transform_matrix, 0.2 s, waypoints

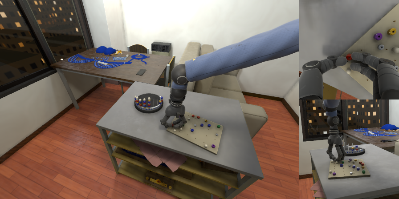R 661 -88 20, 1 0 -100, 26 -96 1, 9, tips 0 -17 158, 15 15 160, -15 14 159. Base. Camera 142 4 623, 79 7 -61, 9 -100 0
matrix: 0.965 0.264 0.014 0.661 0.264 -0.965 -0.002 -0.088 0.013 0.005 -1.000 0.020; gripper: 0.009; thumb: 0.000 -0.017 0.158; index: 0.015 0.015 0.160; middle: -0.015 0.014 0.159
base: 0.000 0.000 0.000

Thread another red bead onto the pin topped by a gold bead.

matrix: 0.965 0.264 0.013 0.661 0.264 -0.965 -0.001 -0.088 0.013 0.005 -1.000 0.020; gripper: 0.000; thumb: 0.000 -0.014 0.157; index: 0.015 0.012 0.159; middle: -0.015 0.012 0.159
